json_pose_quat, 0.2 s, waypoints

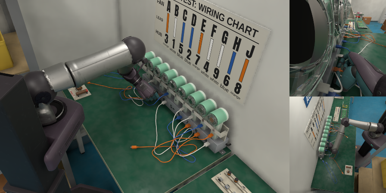R 542 -307 22, 40 -44 -80, -74 -67 0, 3, tips 16 34 105, 18 60 109, 6 45 63, -10 43 56, -22 42 51. Base. Camera -459 -472 901, 73 17 -66, 24 -97 1
{"arm": {"position": [0.542, -0.307, 0.022], "rotation": [0.128, 0.867, -0.385, 0.289], "gripper": 0.003, "thumb": [0.016, 0.034, 0.105], "index": [0.018, 0.060, 0.109], "middle": [0.006, 0.045, 0.063], "ring": [-0.010, 0.043, 0.056], "little": [-0.022, 0.042, 0.051]}, "base": [0.000, 0.000, 0.000]}

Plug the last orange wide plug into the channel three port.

{"arm": {"position": [0.542, -0.307, 0.021], "gripper": 0.008, "thumb": [0.018, 0.027, 0.106], "index": [0.017, 0.068, 0.107], "middle": [0.006, 0.045, 0.071], "ring": [-0.010, 0.041, 0.065], "little": [-0.021, 0.039, 0.058]}}
